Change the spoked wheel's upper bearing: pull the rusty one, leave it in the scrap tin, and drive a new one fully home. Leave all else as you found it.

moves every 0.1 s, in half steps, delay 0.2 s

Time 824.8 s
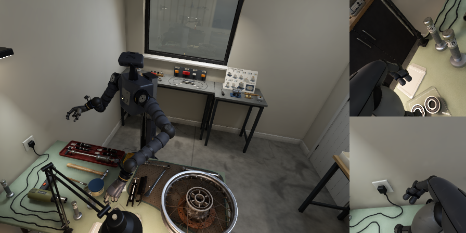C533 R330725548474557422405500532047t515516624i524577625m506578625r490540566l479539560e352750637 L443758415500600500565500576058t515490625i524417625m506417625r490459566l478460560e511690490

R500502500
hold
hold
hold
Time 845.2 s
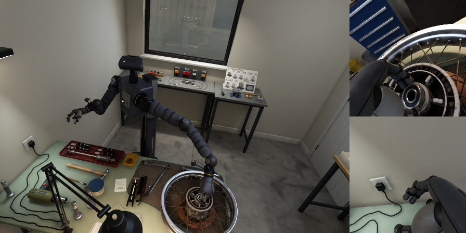C533 R330729548474557422405500532047t515516624i524577625m506578625r490540566l479539560e351755636 L568756426489599498504502600041t515482624i523426625m506426625r490459562l479461556e539693519

Lt501485497i499507499m500507498l500499498
Lt501483497i499508499r500499498l500499498
hold
L500502500t501482497i499509499m500508499r499499498l500499498
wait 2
L499502498500500500500
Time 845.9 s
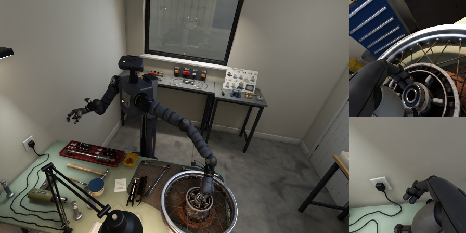C533 R330729548474557422405500532047t515516624i524577625m506578625r490540566l479539560e351755636 L568756426489599498504502600040t515482624i524426625m506427625r490458558l479459552e539693519

hold
L500502500t502484497i499508498m500506498r500499499
Li499507498
L500500500499500498500t501485497
L500498500t501483497
L500496500501500496500t501482497i499508499
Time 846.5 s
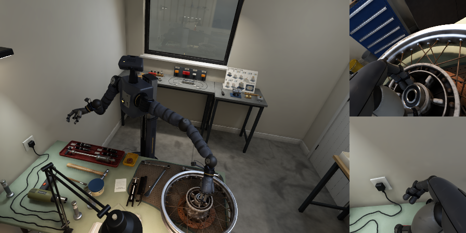C533 R330729548474557422405500532047t515516624i524577625m506578625r490540566l479539560e351755636 L568756426490599498504503600040t515482624i524427625m506427625r490457556l478459551e539693519

L498496501499500492500m500507498
L496496501498500488500
L496496499497500486500i499509498
L496496499498500488500t502484497
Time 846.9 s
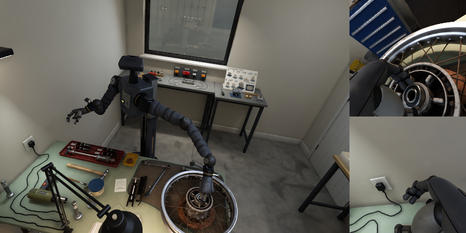C533 R330729548474557422405500532047t515516624i524577625m506578625r490540566l479539560e351755636 L568755426495600497504503600039t515481624i524426626m506427625r490457556l478459551e540692521

L496496499498500488500
L496496499500500487500t502486497m500505499
L494496502498500488500
L496496501499500492500
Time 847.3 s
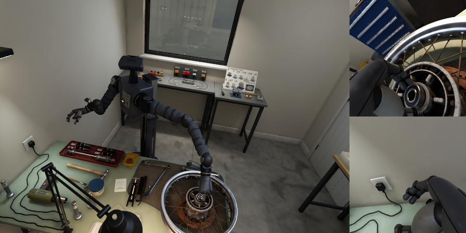C533 R330729548474557422405500532047t515516624i524577625m506578625r490540566l479539560e351755636 L568755426505600496504504600038t515481624i524426625m506428625r490457556l478459551e542688524

L498498501501500496500i498508499
L497500499499500496500t501487498i499504500m500509498
Lt500489498i500499501m500509498
Lt500492499i501497501m500507498
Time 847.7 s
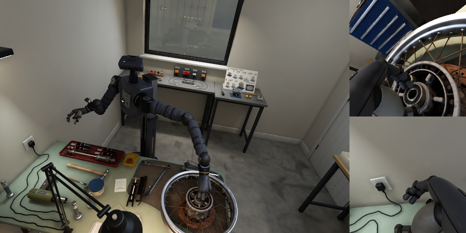C533 R330729548474557422405500532047t515516624i524577625m506578625r490540566l479539560e351755636 L567754426511599496504504600033t516478624i523434624m506427626r490457556l478459551e543685525

Lt500494499i501496501m500505498
Lt500496499i501496500r500500501
Lt500497500i500498500m500504499r500501502l500501502
Lt500498500m500503499r500501503
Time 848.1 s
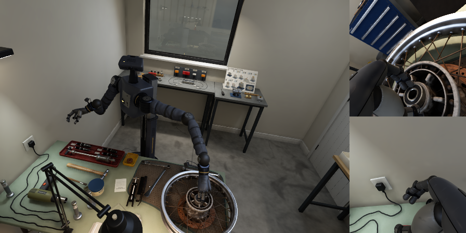C533 R330729548474557422405500532047t515516624i524577625m506578625r490540566l479539560e351755636 L567754426511599496504504600034t516479624i524431625m506427626r490457556l478459551e543685525

Lt500498500m500501500r500500501l500500501
Lt500499500i500501500m500499500r500499498l500499499
Lt500500499i500499500m500496500r500500498
Lt500502500i500497500m500495500r500500498
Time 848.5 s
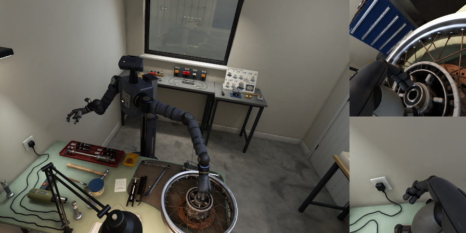C533 R330729548474557422405500532047t515516624i524577625m506578625r490540566l479539560e351755636 L567754426511599495504504600036t515481624i524429625m506429625r490458559l478459553e543685525

Lt500503500i500495500m500495500
Lt500508500i500491500m500492500r500500502l501500501
Lt500511500i500488500m500490500r500501504l500500501
Lt500508500l501503504
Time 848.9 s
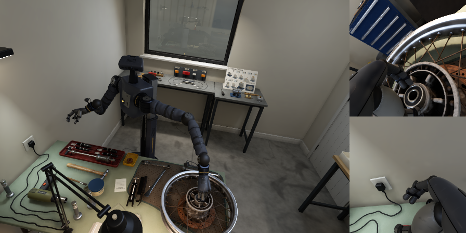C533 R330729548474557422405500532047t515516624i524577625m506578625r490540566l479539560e351755636 L567754426511599495504504600043t515483624i524426625m507423626r490458556l478458552e543685525

Lr500503504l500501503
Lr500502504l501503504
hold
Lr500500502l501501503
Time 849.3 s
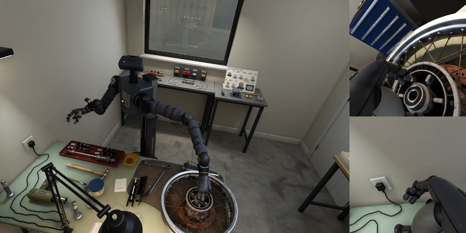C533 R330729548474557422405500532047t515516624i524577625m506578625r490540566l479539560e351755636 L567754426511599495504504600062t515492624i524415625m507414625r490460561l478460555e543685525

Lr500500502
hold
Lr500499501l500499501
Lr500499501
L500496500
L500492500l500500501
L501488502500498500500
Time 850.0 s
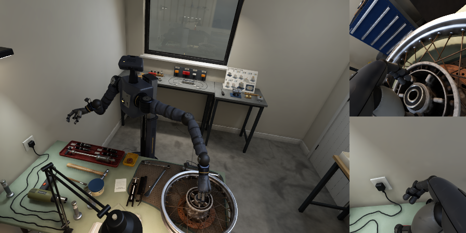C533 R330729548474557422405500532047t515516624i524577625m506578625r490540566l479539560e351755636 L567754426511599495504504600062t515492624i524415625m507414625r490460565l479461559e543685525

L501484502501494502500
L500482500501486502500
L500482500499476503500
L500486500499466504500
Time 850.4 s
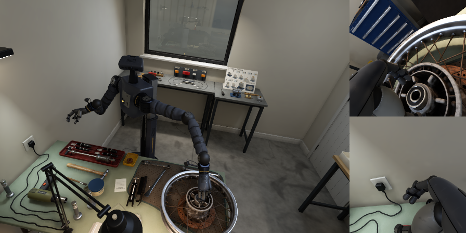C533 R330729548474557422405500532047t515516624i524577625m506578625r490540566l479539560e351755636 L567752426511599496502504600063t515492624i524415625m507414625r490460566l478461560e543683526

L500490500500458506500e485446480
L499496498500454506500
L502498499500450506500
L502496499498450507500
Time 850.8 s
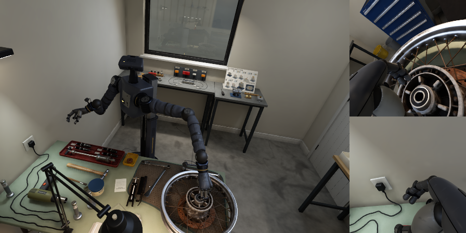C533 R330729548474557422405500532047t515516624i524577625m506578625r490540566l479539560e351755636 L567749426508600498477504597063t515492624i524415625m507414625r490460566l478461560e541674524

L502496499498450507500
L502496499500454506500
L503498501500460506500
L503498501499470504500
